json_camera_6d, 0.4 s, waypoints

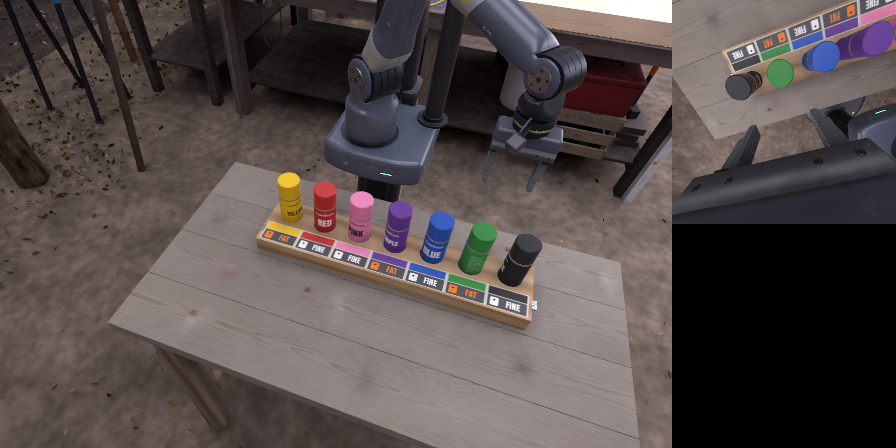R 339 -89 830, -2 66 75, -93 -28 23, 74. Base. Camera 820, 2 -66 -75
{"arm": {"position": [0.339, -0.089, 0.830], "rotation": [-0.359, 0.694, -0.624, -0.933, -0.280, 0.226], "gripper": 0.074}, "base": [0.000, 0.000, 0.000]}

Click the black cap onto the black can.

{"arm": {"position": [0.338, -0.092, 0.831], "rotation": [-0.359, 0.696, -0.622, -0.933, -0.282, 0.223], "gripper": 0.074}, "base": [0.000, 0.000, 0.000]}
